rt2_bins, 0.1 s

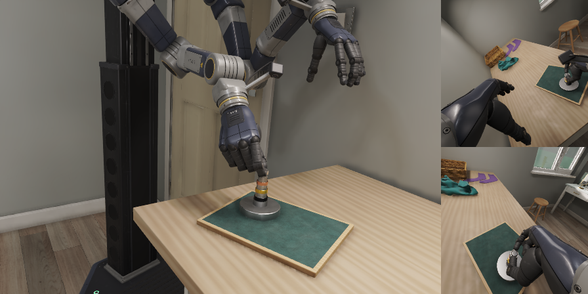R 554 -161 88, 37 24 -90, 55 -84 0, 7, tips 18 31 107, 18 61 108, 7 45 63, -10 43 56, -22 41 51. L 548 69 260, 3 -10 -99, -91 41 -7, 96, tips 15 12 123, 21 -106 124, 4 -106 125, -13 -107 122, -28 -104 102. Base. Camera 888 -683 323, -62 73 -29, 75 66 6

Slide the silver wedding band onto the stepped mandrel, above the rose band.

0 129 128 126 128 128 128 255 128 128 128 128 128 128 128 128 128 128 128 128 128 128 128 128 128 128 128 128 128 0 128 128 128 128 128 128 128 128 128 128 128 128 128 128 128 128 128 128
